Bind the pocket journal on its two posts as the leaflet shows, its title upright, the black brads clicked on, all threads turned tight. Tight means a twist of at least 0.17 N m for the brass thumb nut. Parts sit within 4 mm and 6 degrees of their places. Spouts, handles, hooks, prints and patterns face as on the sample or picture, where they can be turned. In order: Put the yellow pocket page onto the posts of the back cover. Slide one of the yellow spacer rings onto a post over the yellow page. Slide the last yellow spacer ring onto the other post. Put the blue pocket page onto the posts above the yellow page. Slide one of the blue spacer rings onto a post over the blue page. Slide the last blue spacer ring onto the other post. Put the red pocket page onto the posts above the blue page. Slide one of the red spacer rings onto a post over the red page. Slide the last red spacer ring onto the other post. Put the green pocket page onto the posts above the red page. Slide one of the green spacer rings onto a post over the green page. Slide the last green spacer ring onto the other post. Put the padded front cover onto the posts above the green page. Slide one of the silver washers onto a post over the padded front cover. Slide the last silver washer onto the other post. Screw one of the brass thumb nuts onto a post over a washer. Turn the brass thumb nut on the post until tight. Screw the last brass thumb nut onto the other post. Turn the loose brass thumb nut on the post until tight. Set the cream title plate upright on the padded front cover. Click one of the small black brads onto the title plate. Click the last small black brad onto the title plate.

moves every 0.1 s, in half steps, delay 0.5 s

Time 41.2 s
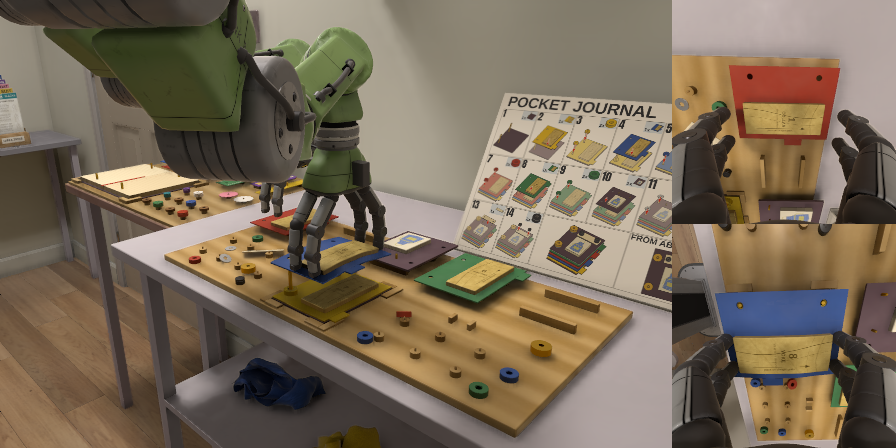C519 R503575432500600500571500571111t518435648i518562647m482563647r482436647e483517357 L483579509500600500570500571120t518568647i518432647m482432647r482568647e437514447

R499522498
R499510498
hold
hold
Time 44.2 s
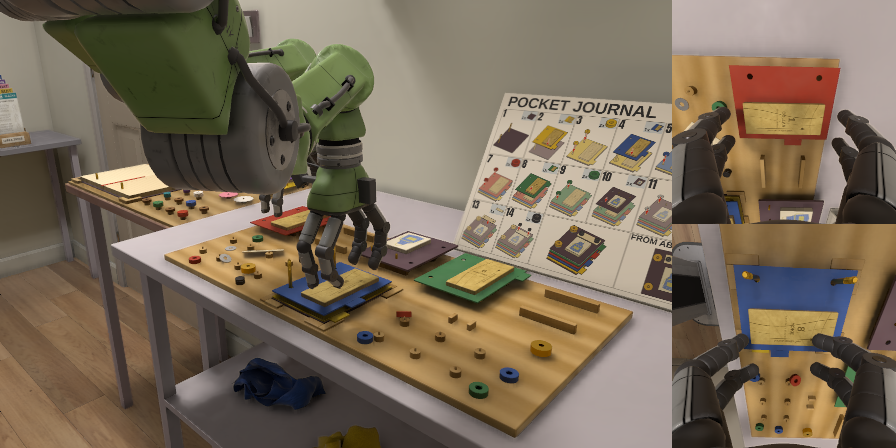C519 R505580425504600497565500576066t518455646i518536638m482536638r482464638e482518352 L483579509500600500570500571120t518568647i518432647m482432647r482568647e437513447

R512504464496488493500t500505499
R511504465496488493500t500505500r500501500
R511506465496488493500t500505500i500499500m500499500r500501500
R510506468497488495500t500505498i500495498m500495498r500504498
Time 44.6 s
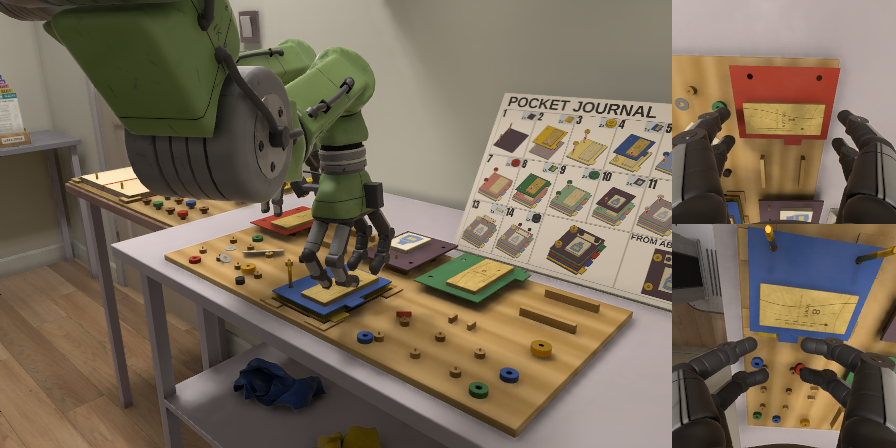C519 R508580418508600495558500581041t518467634i518524631m482524631r482476631e480519348 L483579509500600500570500571120t518568647i518432647m482432647r482568647e437513447

R510506472495490496500t500500499i500499500m500499500r500501500
R509506475497492495500t500500501i500501501m500501501r500499501
R507506476498492496500t500499501
R507506478498492496500
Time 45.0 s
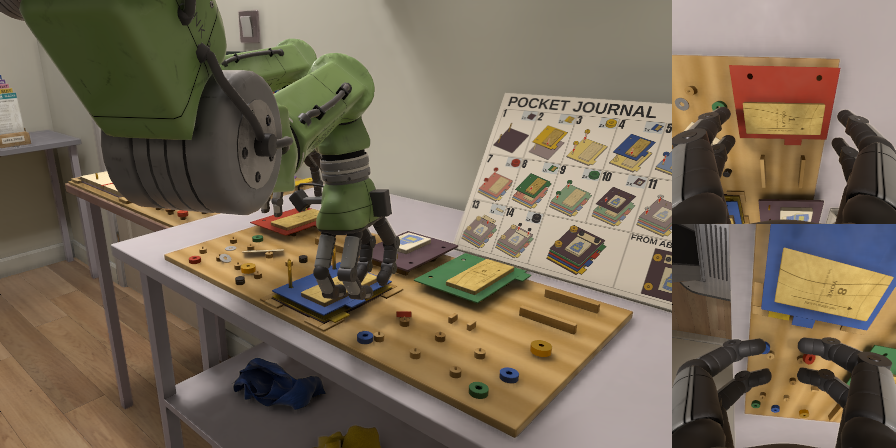C519 R511582411513599493551499586030t518476631i518522630m482522630r482478630e479519342 L483579509500600500570500571120t518568647i518432647m482432647r482568647e437513447

R506506481498494496500i500501500m500501500
R503508485498496496500
R502508487
R502506492499498498500
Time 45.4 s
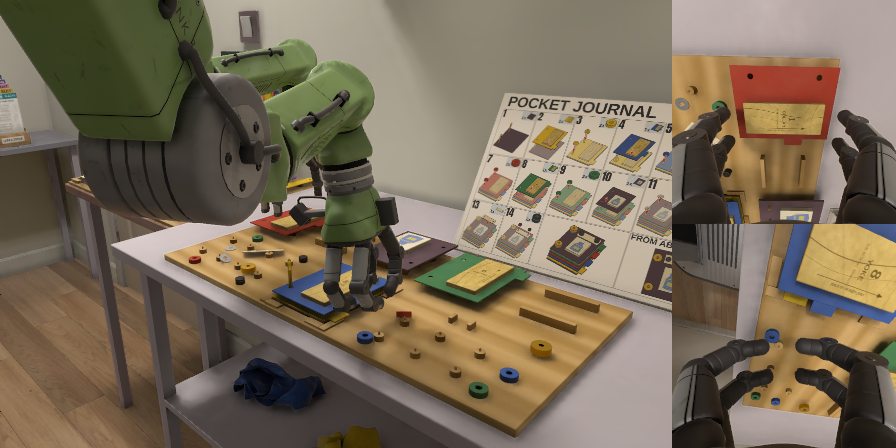C519 R513583405518598492544500590025t518478630i518520630m482520630r482480630e477519337 L483579509500600500570500571120t518568647i518432647m482432647r482568647e437513447

R502506495
hold
hold
R499498498
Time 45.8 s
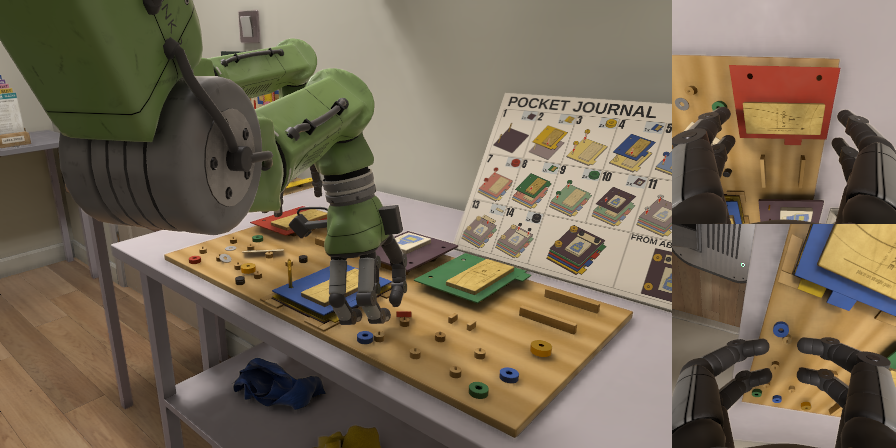C519 R514585401520598491540500592027t518478630i518521631m482521631r482479631e476519334 L483579509500600500570500571120t518568647i518432647m482432647r482568647e437513447

hold
R499502498
R499516498502498499500
R497530499
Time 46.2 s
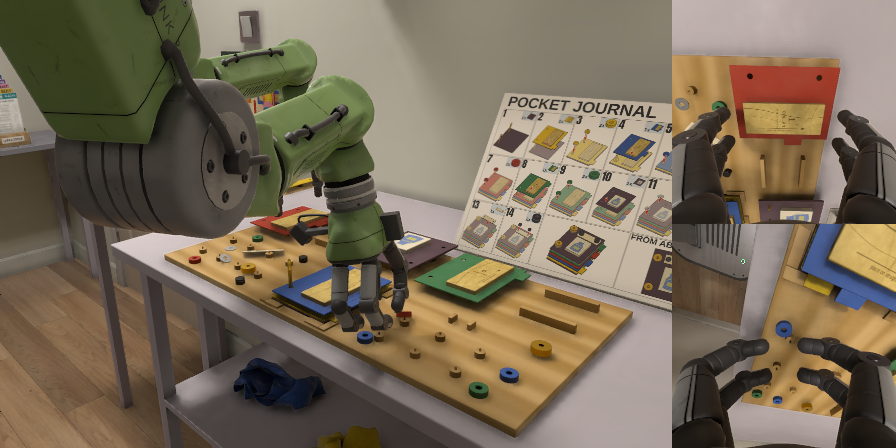C519 R515586400521597491539500592027t518478630i518521631m482522631r482479631e476519333 L483579509500600500570500571120t518568647i518432647m482432647r482568647e437513447

R497530499
R499522498
R499512498
hold
hold
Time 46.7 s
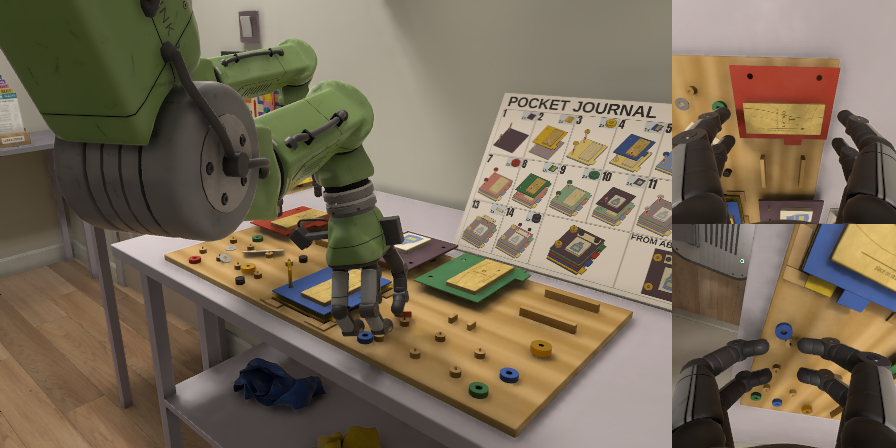C519 R515588400521597492538500592027t518478630i518521631m482522631r482479631e476520333 L483579509500600500570500571120t518568647i518432647m482432647r482568647e437513447

hold
Rt500505500i500495500m500495500r500505500
hold
Rt500505500i500495500m500495500r500505500
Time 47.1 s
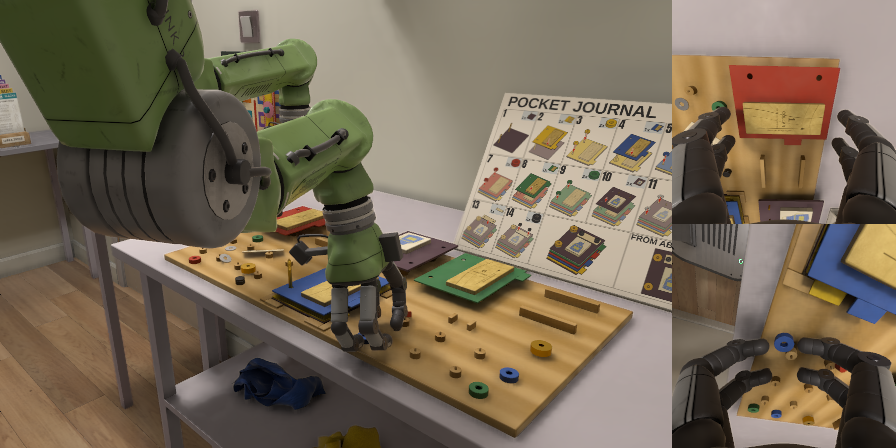C519 R515593400521597492538500592027t518478630i518521631m482522631r482479631e476521333 L483579509500600500570500571120t518568647i518432647m482432647r482568647e437513447

Ri500495500m500495500r500505500
Rt500502500i500495500m500495500r500505500
Rt500498500i500499500m500499500r500501500
Rt500500499i500497498m500498498r500502498
hold
R499496498t500502500i500496499m500497499r500503499
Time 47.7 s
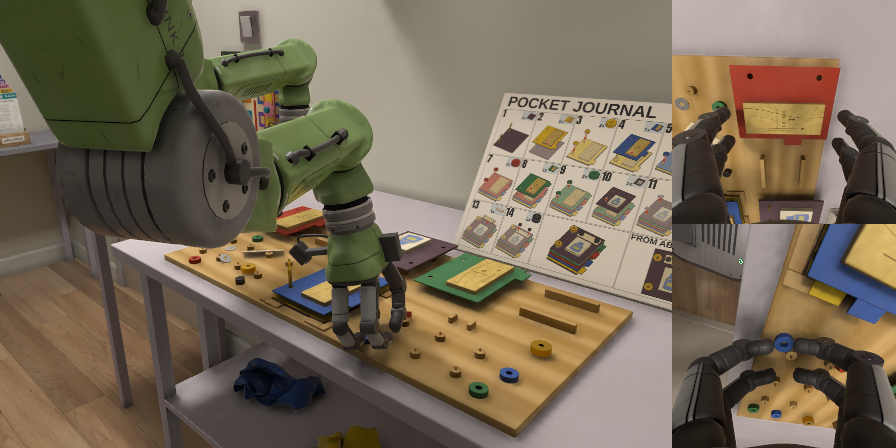C519 R515593400521597492538499592017t518484630i518517631m482517631r482484631e476521333 L483579509500600500570500571120t518568647i518432647m482432647r482568647e437513447

R497492499
R493486504t500503499
R488476511i500496498m500498500r500502500
R477466528
